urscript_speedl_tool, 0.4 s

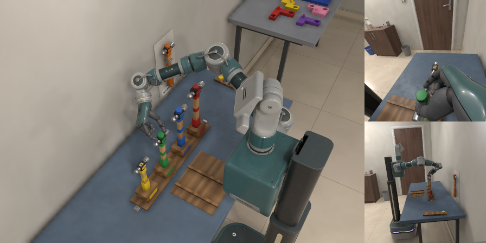R -134 1042 870, 60 70 -39, -54 0 -84, 23, tips 15 20 124, 15 73 125, 7 43 72, -10 41 61, -22 39 56. Base. Camera 1304, -3 74 67, 100 4 0

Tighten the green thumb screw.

speedl(in_tool([0.009, 0.001, -0.064, 0.00, 0.00, 0.00]), a=5)
rq_move(192)
set_thumb([0.000, 0.000, 0.000])
set_index([0.000, 0.000, 0.000])
set_middle([-0.002, -0.001, 0.001])
set_ring([0.000, -0.001, 0.003])
set_little([0.000, 0.000, 0.000])
set_base([0.000, 0.000, 0.000])
